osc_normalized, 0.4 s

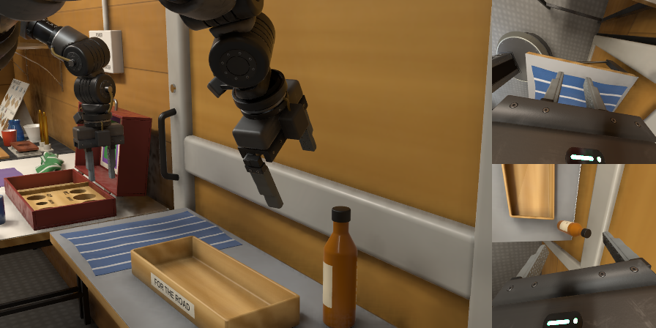R 397 -541 265, 55 8 -83, 83 11 55, 102. L 552 165 119, 0 -1 -100, 96 -30 1, 38. Base. Camera -243 -1044 462, 72 66 -22, 67 -74 -2

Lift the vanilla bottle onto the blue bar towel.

[-0.005, -0.058, -0.131, -0.365, -0.272, 0.482, -0.80, 0.000, 0.000, 0.000, 0.000, 0.000, 0.000, 0.30, 0.000, 0.000, 0.000]
